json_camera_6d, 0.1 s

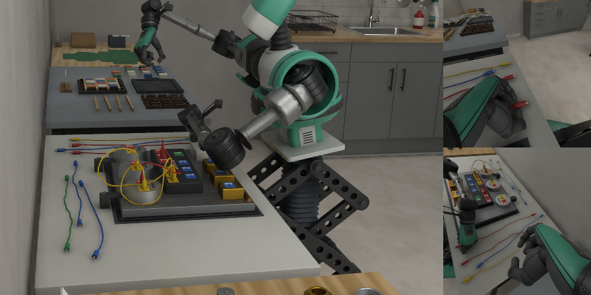R -228 -291 2378, 39 89 22, -59 43 -68, 11, tips 17 28 107, 17 66 108, 6 43 74, -10 40 66, -21 39 60. L -21 12 2330, 48 79 37, 24 29 -93, 10, tips 18 -29 106, 18 -65 108, 6 -43 74, -10 -40 66, -22 -39 60. Base. Camera 680, 4 -96 -29
{"right": {"position": [-0.228, -0.291, 2.378], "rotation": [0.703, -0.136, -0.698, -0.594, 0.430, -0.681], "gripper": 0.011, "thumb": [0.017, 0.028, 0.107], "index": [0.017, 0.066, 0.108], "middle": [0.006, 0.043, 0.074], "ring": [-0.010, 0.040, 0.066], "little": [-0.021, 0.039, 0.060]}, "left": {"position": [-0.021, 0.012, 2.330], "rotation": [0.845, -0.533, 0.047, 0.235, 0.291, -0.927], "gripper": 0.010, "thumb": [0.018, -0.029, 0.106], "index": [0.018, -0.065, 0.108], "middle": [0.006, -0.043, 0.074], "ring": [-0.010, -0.040, 0.066], "little": [-0.022, -0.039, 0.060]}, "base": [0.000, 0.000, 0.000]}

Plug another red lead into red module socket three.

{"right": {"position": [-0.228, -0.290, 2.378], "rotation": [0.703, -0.136, -0.699, -0.594, 0.430, -0.680], "gripper": 0.011, "thumb": [0.017, 0.028, 0.107], "index": [0.017, 0.066, 0.108], "middle": [0.006, 0.044, 0.074], "ring": [-0.010, 0.040, 0.066], "little": [-0.021, 0.039, 0.059]}, "left": {"position": [-0.021, 0.013, 2.330], "rotation": [0.844, -0.534, 0.048, 0.235, 0.289, -0.928], "gripper": 0.004, "thumb": [0.017, -0.033, 0.106], "index": [0.019, -0.060, 0.108], "middle": [0.006, -0.044, 0.074], "ring": [-0.010, -0.040, 0.065], "little": [-0.021, -0.039, 0.059]}, "base": [0.000, 0.000, 0.000]}
